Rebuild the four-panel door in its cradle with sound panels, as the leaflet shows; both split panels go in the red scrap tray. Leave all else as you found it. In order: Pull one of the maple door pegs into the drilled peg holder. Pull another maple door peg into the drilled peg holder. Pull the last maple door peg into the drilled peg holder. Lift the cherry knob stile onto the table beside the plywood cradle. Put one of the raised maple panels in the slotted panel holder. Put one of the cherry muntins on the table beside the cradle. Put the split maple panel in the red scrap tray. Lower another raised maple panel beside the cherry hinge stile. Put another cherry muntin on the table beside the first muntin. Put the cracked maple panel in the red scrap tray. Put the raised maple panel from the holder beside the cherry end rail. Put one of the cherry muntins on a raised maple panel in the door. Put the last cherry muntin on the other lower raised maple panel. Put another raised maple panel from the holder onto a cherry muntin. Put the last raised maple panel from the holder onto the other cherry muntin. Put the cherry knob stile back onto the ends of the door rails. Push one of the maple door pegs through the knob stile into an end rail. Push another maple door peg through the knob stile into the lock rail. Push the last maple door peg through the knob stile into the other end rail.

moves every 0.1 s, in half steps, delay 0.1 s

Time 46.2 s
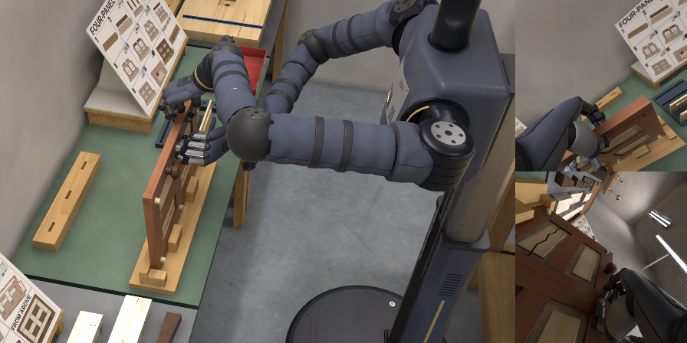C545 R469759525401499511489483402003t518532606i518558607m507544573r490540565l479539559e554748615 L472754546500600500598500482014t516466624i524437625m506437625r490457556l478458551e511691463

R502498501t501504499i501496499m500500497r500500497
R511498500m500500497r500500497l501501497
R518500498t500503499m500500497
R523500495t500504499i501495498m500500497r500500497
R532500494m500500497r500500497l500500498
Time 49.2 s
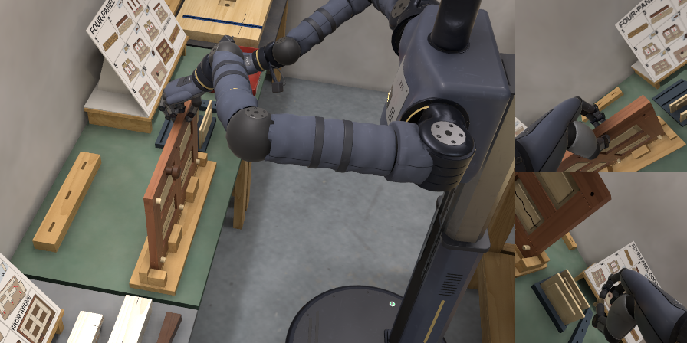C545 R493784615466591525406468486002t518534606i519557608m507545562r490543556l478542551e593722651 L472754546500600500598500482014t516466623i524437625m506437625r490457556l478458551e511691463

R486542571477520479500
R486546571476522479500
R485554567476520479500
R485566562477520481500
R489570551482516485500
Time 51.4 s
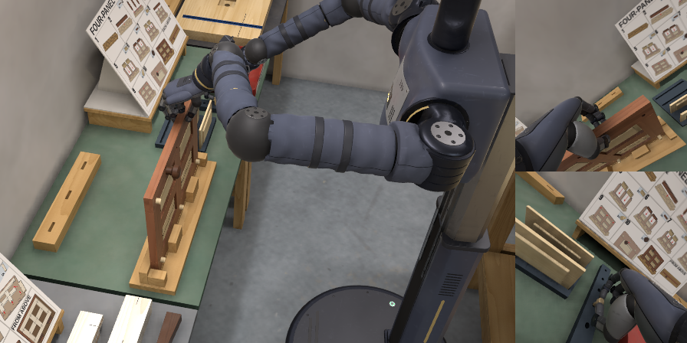C545 R488817640494600501402494517002t520534606i519557608m507545562r490543556l478542551e583730646 L472754546500600500598500482014t515466623i524437625m506437625r490457556l478458551e511691463

R500504500
R500504500
hold
R501502498
hold
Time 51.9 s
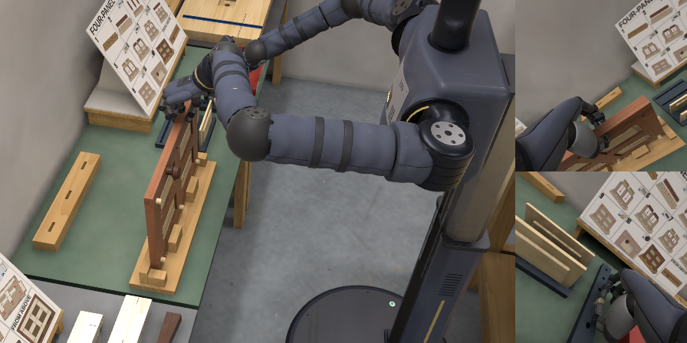C545 R488818640494600501402494517002t520534606i519557608m507545562r490543556l478542551e583730646 L472754546500600500598500482014t515467624i523437625m506437625r490457556l478458551e511691463

hold
R502502501
R503506499
R501510498
R501510498
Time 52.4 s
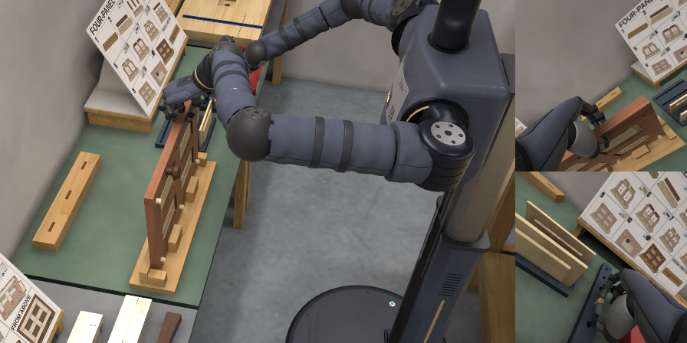C545 R488819640494600501402494517002t520534606i519557608m507545562r490543556l478542551e583731646 L472754546500600500598500482014t515467624i523437625m506437625r490457556l478458551e511691463

R500506500
R500504500
hold
hold
Rt499504499 Lt501485495
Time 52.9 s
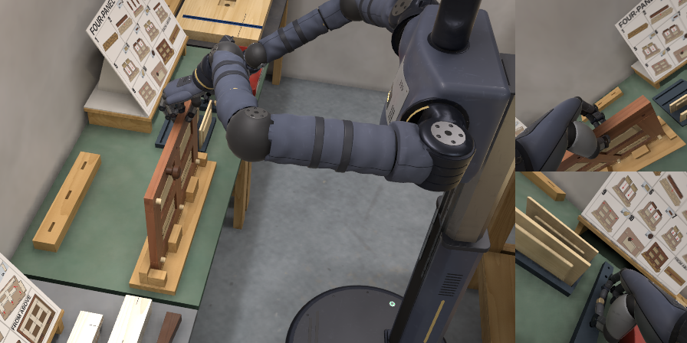C545 R488820639494600501402494517002t520534606i519557608m507545562r490543556l478542551e583732645 L472754546500600500598500482014t515467624i523437625m506437625r490457556l478458551e511691463

hold
hold
Rt500502499i500498499
R500498500t501500500i500499500
R500496500t501498500i500501500
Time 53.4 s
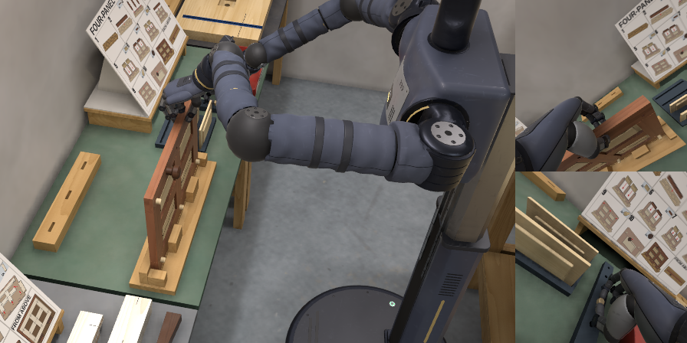C545 R488820639494600501402494517002t519534606i519558608m507545562r490543556l478542551e583732645 L472754546500600500598500482014t515466624i523437625m506437625r490457556l478458551e511691463

R500494500t501497500i500503500
R501480498t500496501i500504500
R501462498t499494501i499508500m500499503r500499502l500499501e506474513
R501436492502500501500t499497500i499506500m500499506r500496504l501497503e512462519
R503416478504498501500t499499499i499504499r500499505l501498505e520458522
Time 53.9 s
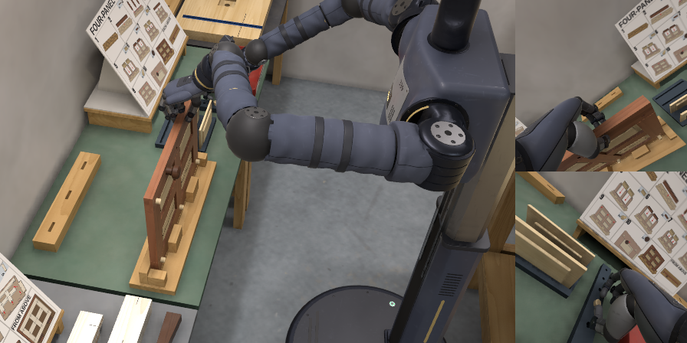C545 R488814639494600501402494517011t519528607i519564608m507544564r490543557l478541551e584727648 L472754546500600500598500482014t515466624i523437625m506437625r490457556l478458551e511691463

R506412453508492507500t499500499m500500506r500499503
R509420431515486512500t499500500m499500506r500501505l500500502
R512434415520482515500l500501503
R513444407523480519500m500500503
R513454403523480519500r500500502l500500503
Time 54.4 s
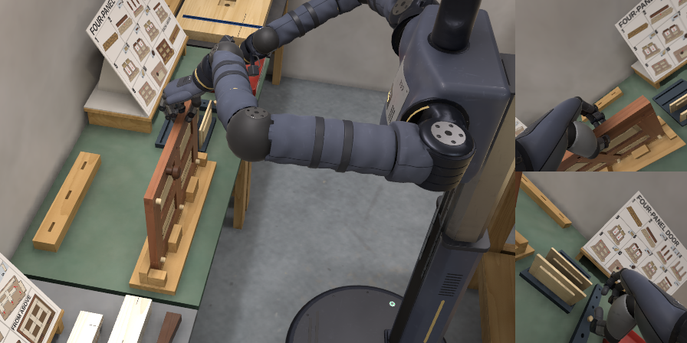C545 R490794625485598511402484507012t518528606i518566607m506544573r490541563l478539556e589722651 L472754546500600500598500482014t515466624i523437625m505437625r490457556l478458551e511691463

R509458401523480519500i499500500
R509464400525478519500r500499501e479526486
R510468398525478519500r500499501
R509470400525478519500
R512472398525478519500
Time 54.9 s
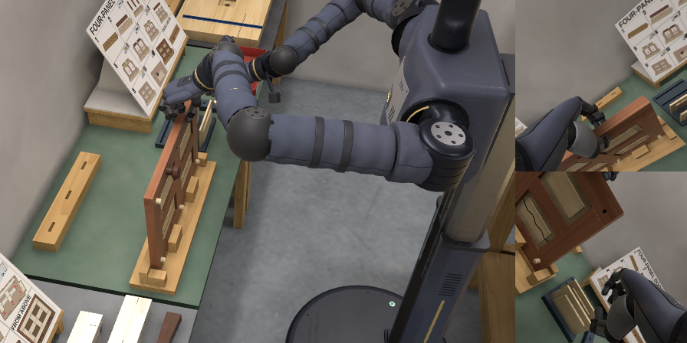C545 R492782599463589528407468482012t518528607i517566607m507544574r490541566l478539559e586728648 L472754546500600500598500482014t515466624i523437625m505437625r490457556l478458551e511691463

R510474398525480519500
R508476399525480519500
R508478399525478519500e457544453
R506480396525478519500e454542448
R504480396525478519500e456542443
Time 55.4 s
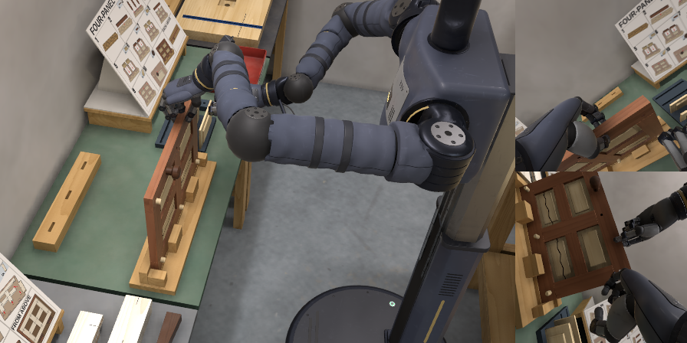C545 R493775572442572538420459455012t518528607i517566607m507544574r490540566l478539559e576742637 L472754546500600500598500482014t515466624i523437625m505437625r490457556l478458551e511691463

R504482398523478519500e457540441
R504482398523478519500e458534439
R503484399525478519500e457528436
R501484401524480521500e457522436
R499486398524478521500e457518434
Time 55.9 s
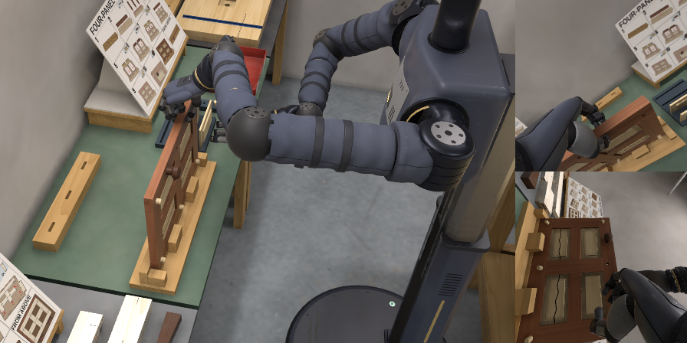C545 R493769543423550539440460431012t518528607i517566607m507544574r490540566l478539559e564752620 L472754546500600500598500482014t515466624i523437625m505437625r490457556l478458551e511691463

R496484397525478519500e457512434
R492486400523478519500e459506435
R490486401523478519500e459498435
R488488401525478519500e459492435
R484490401525478519500e458488437
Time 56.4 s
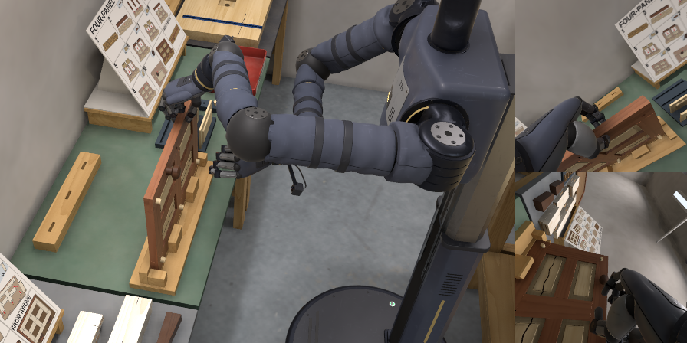C545 R490763512407523530464471411012t518528607i517566607m507544574r490540566l478539559e550754598 L472754546500600500598500482014t515466624i523437625m505437625r490457556l478458551e511691463

R477490403523478519500e460482438
R467490406522478516500e460476438
R455490410520480515500e462470438
R439492432515486512500e465470448
R431494455509492505500e471472460
